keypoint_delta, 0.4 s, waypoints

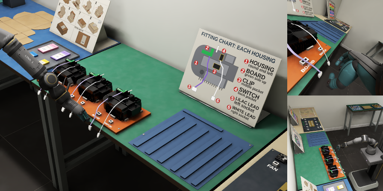R -256 1039 1415, 25 94 24, 70 0 -72, 16, tips 14 19 90, 14 59 92, 6 37 62. Base. Camera 1079, -1 55 84, 100 1 0

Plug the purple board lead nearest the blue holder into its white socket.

R527543544463516434455512439t500501500i500499500m500500499 B500500500
